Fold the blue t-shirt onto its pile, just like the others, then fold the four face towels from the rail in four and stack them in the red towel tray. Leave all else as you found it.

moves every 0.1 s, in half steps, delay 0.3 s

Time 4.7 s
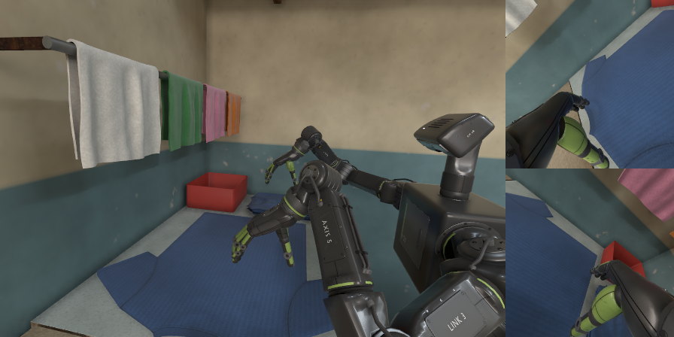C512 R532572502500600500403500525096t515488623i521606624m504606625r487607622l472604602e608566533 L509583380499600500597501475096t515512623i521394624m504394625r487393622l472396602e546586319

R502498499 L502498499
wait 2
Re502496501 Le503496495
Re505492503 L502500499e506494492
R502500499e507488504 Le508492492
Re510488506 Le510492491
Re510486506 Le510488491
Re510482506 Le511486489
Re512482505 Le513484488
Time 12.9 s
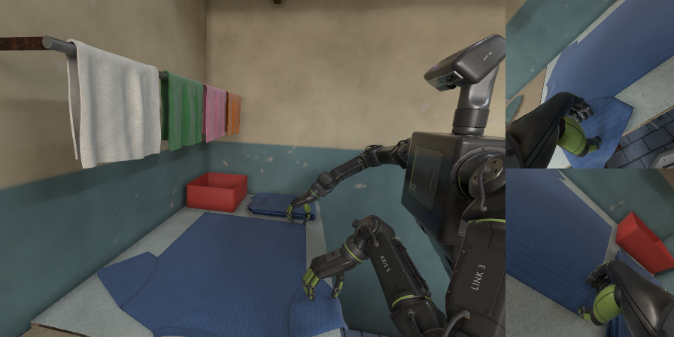C512 R556620515500600500402500520041t515519624i521575625m504576625r488576622l472578609e646546539 L551620400500600500598500480041t515481624i521425625m504424625r488424622l473422609e573588319

R501504498 L501504498
R501504498 L501504498
R501504498 L501504498
R504502499 L501504498
R504502499 L501504498
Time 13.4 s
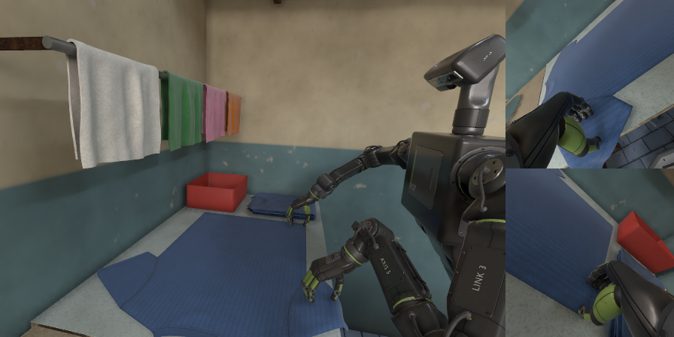C512 R556622514500600500402500520041t515519624i521575625m504576625r488576622l472578609e646547539 L551622400500600500598500480041t515481624i521425625m504424625r488424622l473422609e574589319

Rm500500501
Lt501501500m500500501
Rt501499500
R501502498
Rt500499500
hold
Lt500501500
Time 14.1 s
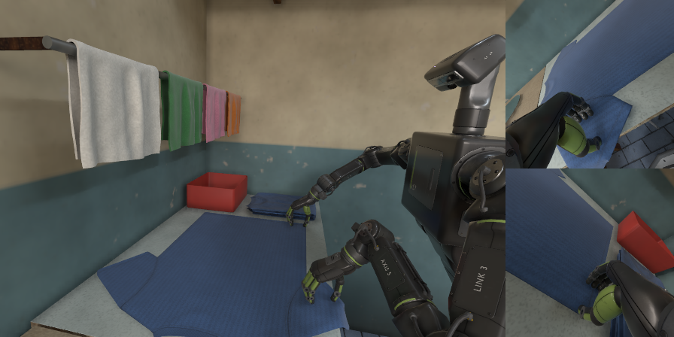C512 R556623514499600500402499520042t515518624i521575625m504575625r488576622l472578609e646547539 L551622400500600501598501480042t515481624i521425625m504425625r488424622l473422609e574589319

Rt500505500i500496500m500495500r500495500l500495500 Lt500496500i500504500m500505500r500505500l500505500
Lt500495500
Rt500505500i500495500m500495500r500495500l500495500 L501504498i500504500m500505500r500505500l500505500
R503504497t500504500i500495500m500495500r500495500l500495500 Lt500496500i500504500m500505500r500505500l500505500
Rt500504500m500495500r500495500l500495500 L503504497t500496500i500504500m500505500r500505500l500505500
R504506499t500505500i500495500m500495500r500495500l501495500 Lt500495500i500505500m500505500r500505500l500505500
Rt500505500i500495500m500495500r500495500l501495500 Lt500495500i500505500m500505500r500505500l500505500
Rt500505500i500495500m500495500r500495500l500495500 L503506497t500494500i500505500m500505500r500505500l500505500
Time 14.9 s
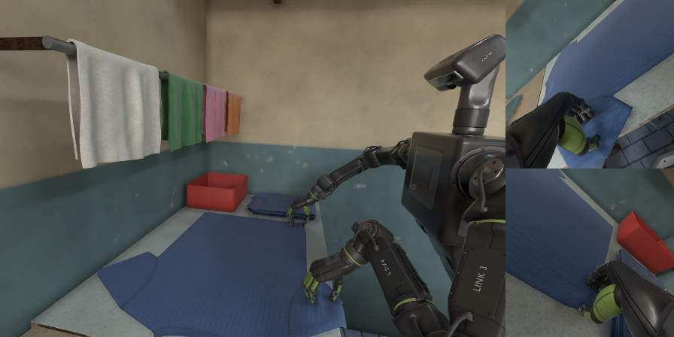C512 R556623514499600500402499520031t515524625i521570625m504570625r488569622l472571609e646547539 L551622400499600501598501480033t515478625i521430625m504430625r488431622l472429609e574589319

Rt500506500i500495500m500495500r500494500l500495500 Lt500494500i500505500m500505500r500505500l500505500
R504504499t500506500i500495500m500495500r500494500l500495500 Lt500494500i500505500m500505500r500505500l500505500
Rt500506500i500494500m500495500r500494500l500495500 Lt500494500i500505500m500505500r500505500l500505500
Rt500507500i500494500m500494500r500494500l500495500 L501504498t500493500i500506500m500505500r500505500l500505500
R503506497t500507500i500494500m500494500r500494500l500495500 Lt500493500i500506500m500506500r500505500l500505500
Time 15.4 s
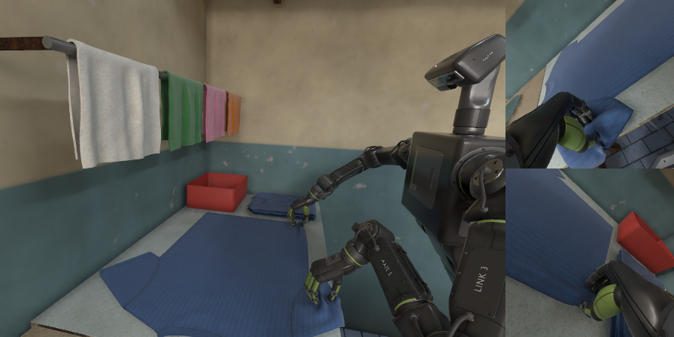C512 R556623514499600500402499520019t515529625i521564626m504563625r488561622l472563609e646547539 L551622400499600501598501480020t515472625i521436626m504437625r488439622l472437609e574589319

Rt500507499i500493499m500494499r500494500l500495500 Lt500492499i500506499m500506499r500506500l500506500
Rt500508499i500492499m500494499r500494500l500495500 Lt501492499i500507499m500506499r500506500l501506500
Rt500508499i500492499m500495500r500495499l500494500 Lt501492499i500506500m500506500r500506500l501506500
Rt500508499i500498499m500495500 Li500505500r500505500
R504506499t500503499m500495500l501497500 Lt500497500i500507499m500506500l500503500
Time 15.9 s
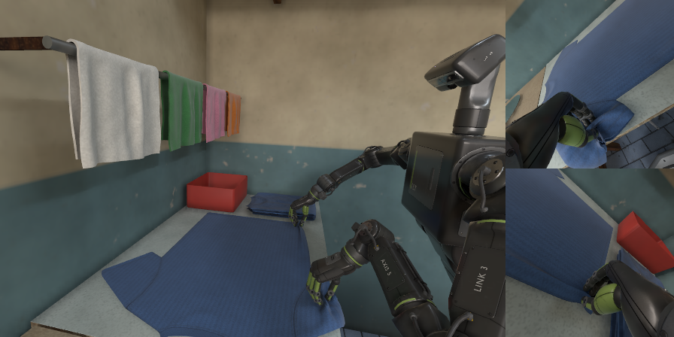C512 R556622514499600500402499520005t515537625i521557626m504555625r487551622l472555609e646547539 L551622400500600501598500480005t514464625i521444626m504444625r487447622l472446609e574589319

Rm500494499 Lt501491497m500503498
R504504499t501516494i499490497m500496497 Lt502476491i499513495m500506496
Rt503530487i498483494m501493495 Lt504463482i497519491m501510494
Rt505540479i498478491m501490494 Lt505459478i497522489m501512494
R502504499 Lt505461479
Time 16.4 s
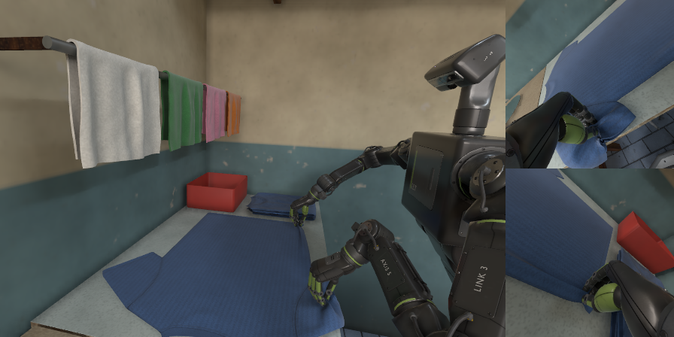C512 R556622514499600500402499520000t515538625i521555625m504551626r487547621l473549609e646547539 L551622400500600501598501480000t515462626i522448626m504448626r487453622l472451610e574589319

R502506499 L502506499
L501506498
Ri498479490
hold
hold
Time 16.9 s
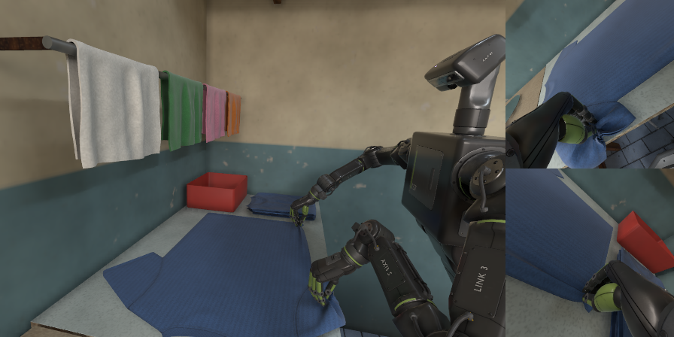C512 R556623515499600500402499520000t515540625i521553626m503551625r487547621l473549609e646547539 L551622400500600501598501480000t514459625i521448626m502448625r487453622l472451610e574589319

hold
R501502498 L501502496
R501500498 L501498496
R501496498 L499492498
R499490498 L499484498
R499484498 L499480498
R499482498 L499478498
R499482498 L500478500
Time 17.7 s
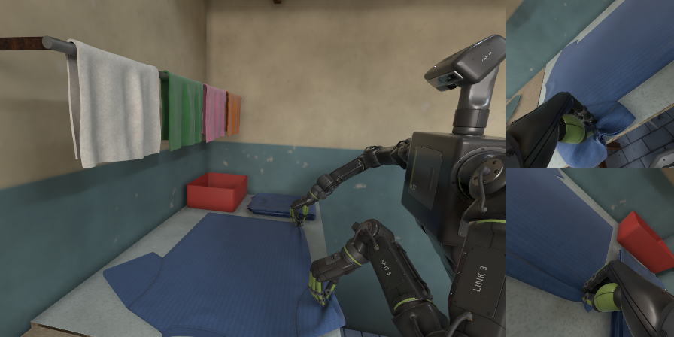C512 R556622514500600500402500520000t515541625i522553626m503551625r487547621l473549609e646546539 L551621400500600500598500480000t513459625i521448626m502448625r487453622l472451610e574589319

R499480498502502499500 L500478500498502499500
R499482498 L501478498
R499484498 L499482498
R499488498 L499486498
R500490500 L501488498
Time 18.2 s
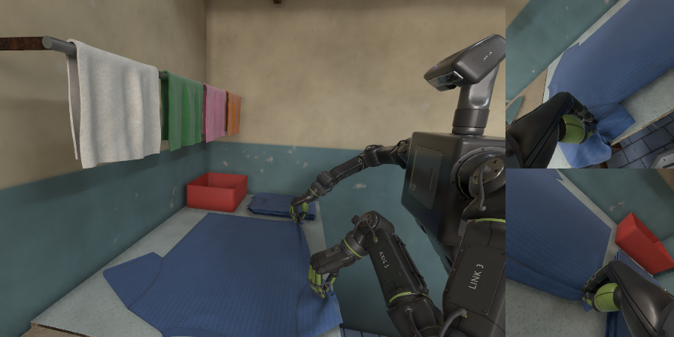C512 R556618515500600501402500521000t515541625i522553626m503551625r487547621l473549609e646545539 L551616400501600499598499479000t513459625i521448626m502448625r487453622l472451610e571588321

hold
hold
hold
hold
hold
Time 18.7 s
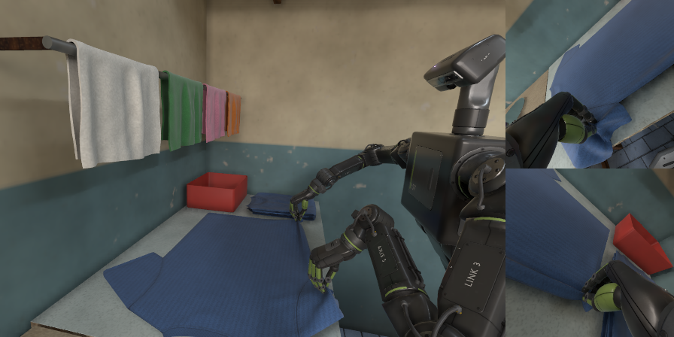C512 R556616515500600501402500521000t515542625i522553626m503551625r487547621l473549609e647545540 L551613400501600499598499479000t513459625i521448626m502448625r487453622l472451610e570588322

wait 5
B499500500
B491500500
B476499500
R509494495 B461498500
B453498500
B454498499
B464499499
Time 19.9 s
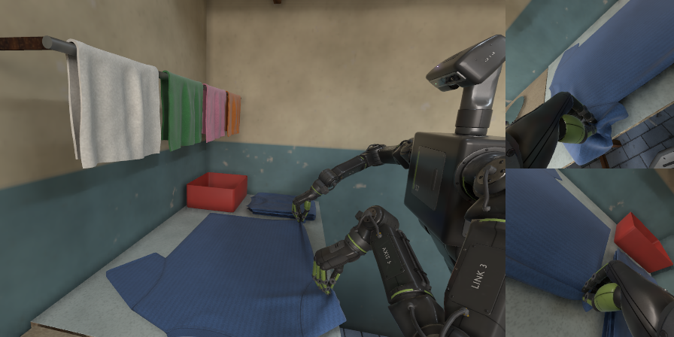C512 R567616512501600501402501521000t515542625i522553626m503551625r487547621l473549609e656544538 L562613398501600499598499479000t513459625i521448626m502448625r487453622l472451610e580588320

B480499500
hold
hold
hold
hold
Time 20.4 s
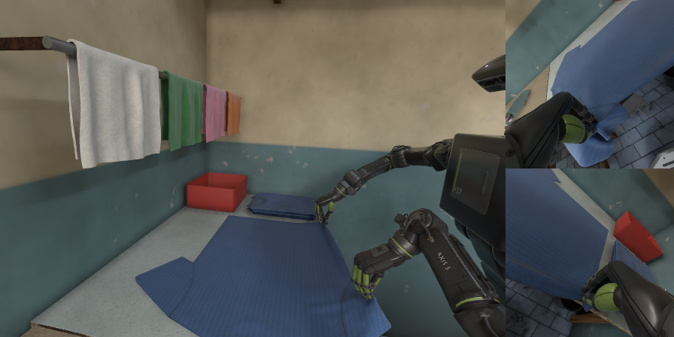C512 R581616509500600501402500521000t515542625i522553626m503551625r487547621l473549609e671545534 L576613395500600499598500479000t513459625i521448626m502448625r487453622l472451610e595588317

hold
hold
hold
hold
hold
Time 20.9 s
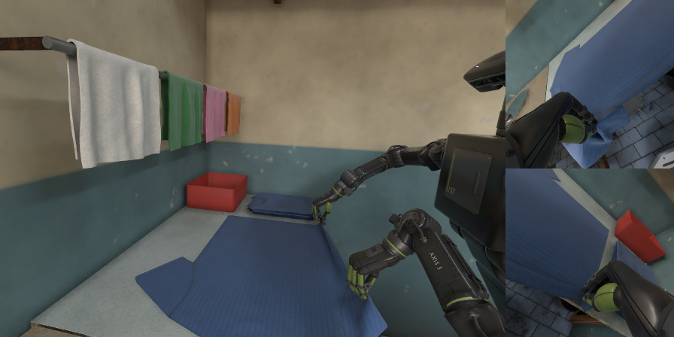C512 R580616509500600501402500521000t515542625i522553626m503551625r487547621l473549609e671544534 L575613395501600499598499479000t513459625i521448626m502448625r487453622l472451610e594588317

hold
hold
hold
hold
hold
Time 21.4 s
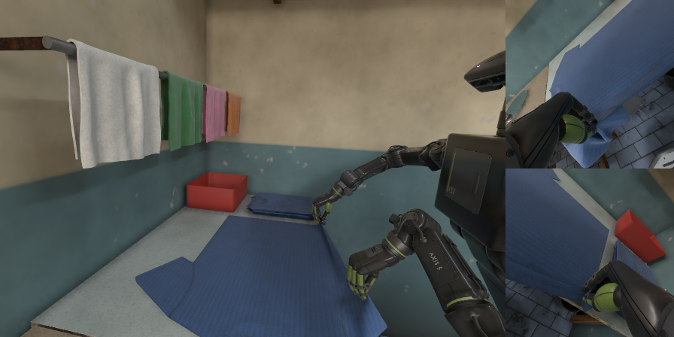C512 R580616509500600501402500521000t515542625i522553626m503551625r487547621l473549609e671545534 L575613395501600499598499479000t513459625i521448626m502448625r487453622l472451610e594588317

hold
hold
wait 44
R499494498499500498500 L498490499499500498500
R496490499499500496500 L494480500
R492488500498500494500 L486470502499500496500
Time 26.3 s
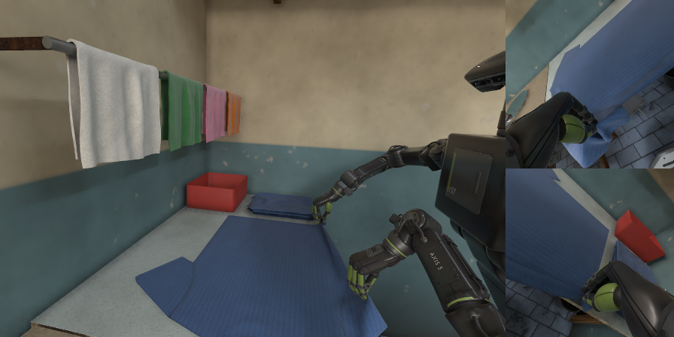C512 R580616509500600501402500521000t515542625i522553626m503551625r487547621l473549609e671545534 L575613395501600499598499479000t513459625i521448626m502448625r487453622l472451610e594588317

R489486499498500492500 L480464501498500492500
R487484499499500490500 L474462503498500492500
R486484502499500490500 L470460504500500492500
R484484502497500490500 L466462505499500490500
R482486503497500488500 L462464506498500492500e460466515
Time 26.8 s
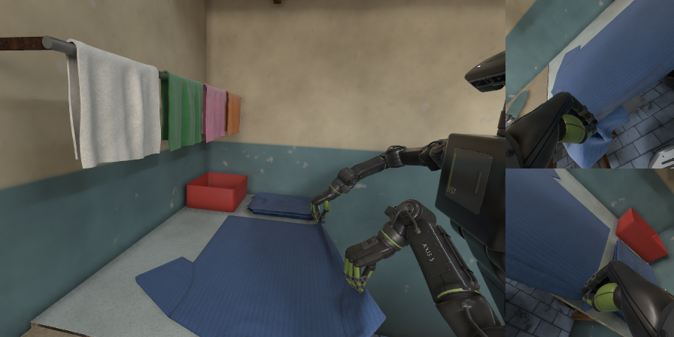C512 R578614510506600499402506521000t515542625i522553626m503551625r487547621l473549609e667546534 L571607396505600498598495479000t513459625i521448626m502448625r487453622l472451610e589586321

R482488501497500488500 L458468507498500492500e455454508
R482488501497500490500 L454470506500500492500e458452505
R482490501497500490500 L454476506500500492500e464454504
R480490501499500490500 L452478507498500492500e466454505
R480492503499500490500 L452484507498500492500e471458508
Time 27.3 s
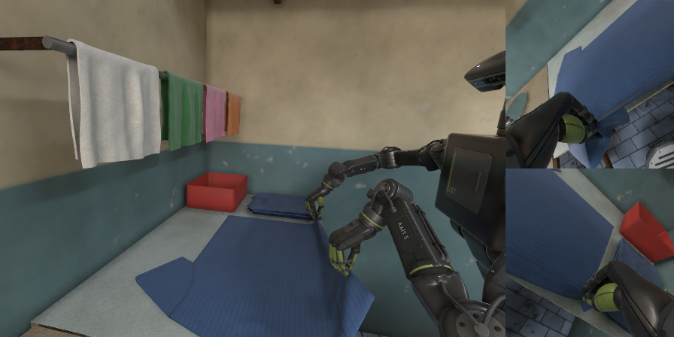C512 R573611511516599497404517521000t515542625i522553626m503551625r487547621l473549609e660548534 L561597398513599497597486479000t513459625i521448626m502448625r487453622l472451610e579576325

R480494503497500490500 L451488509500500492500e478470512
R480496501497500490500 L449494510500500492500e484482517
R480498501497500490500 L449498510498500492500
R480500501499500490500 L451502509498500494500
R480498503499500490500 L450502507500500494500
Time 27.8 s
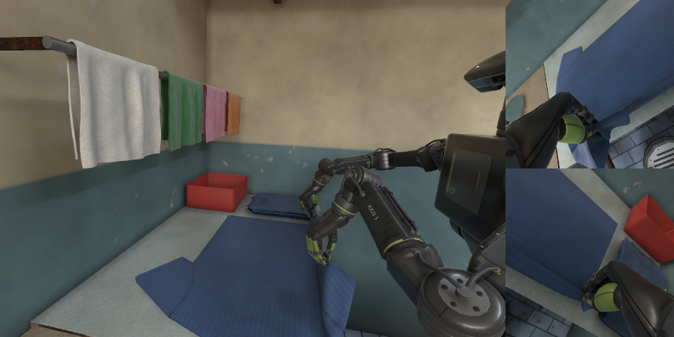C512 R568609512526596495406526520000t515542625i522553626m503551625r487547621l473549609e651550532 L547593401522598495595478480000t513459625i521448626m502448625r487453622l472451610e572567327

R482500503497500490500 L450506507500500492500
R482502501497500490500 L452510507498500492500
R480504501499500490500 L455516508498500494500
R480506501499500490500 L455522508500500494500
R482506501497500490500 L456526508500500492500
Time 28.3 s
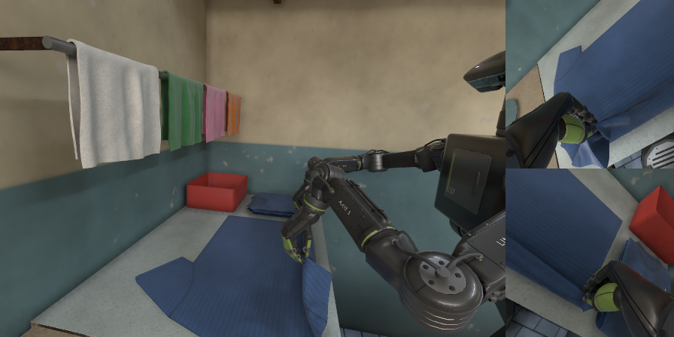C512 R562610513535593492409536520000t515542625i522553626m503551625r487547621l473549609e642552529 L533595403529595493593470480000t513459625i521448626m502448625r487453622l472451610e568564334

R484508502497500490500 L460528506498500492500
R484508502497500490500 L462532506498500494500
R484510502499500490500 L464536505498498494500
R485512500499500490500 L470538504498498492500
R487512499497500490500 L474540503498500492500
